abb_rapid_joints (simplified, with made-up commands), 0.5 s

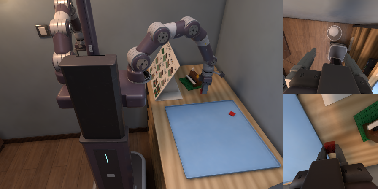R joints 70 43 32 75 0 30 -156, 208 -601 83, 0 0 -100, 100 -7 0, 30. L joints 5 29 22 90 0 38 -5, 478 225 196, 0 0 -100, 0 -100 0, 94. Torso joints 798. Base. Camera -848 -235 886, 79 3 -62, 1 -100 -4
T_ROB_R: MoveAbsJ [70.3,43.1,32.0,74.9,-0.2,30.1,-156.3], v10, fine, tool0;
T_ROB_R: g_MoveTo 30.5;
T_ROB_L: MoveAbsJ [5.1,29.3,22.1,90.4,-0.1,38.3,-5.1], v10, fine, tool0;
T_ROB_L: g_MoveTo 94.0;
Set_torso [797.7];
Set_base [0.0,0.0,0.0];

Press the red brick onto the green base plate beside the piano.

T_ROB_R: MoveAbsJ [55.5,40.8,30.0,74.9,0.0,34.6,-155.6], v300, fine, tool0;
T_ROB_R: g_MoveTo 0.3;
T_ROB_L: MoveAbsJ [5.1,29.2,22.1,90.4,0.0,38.2,-5.1], v10, fine, tool0;
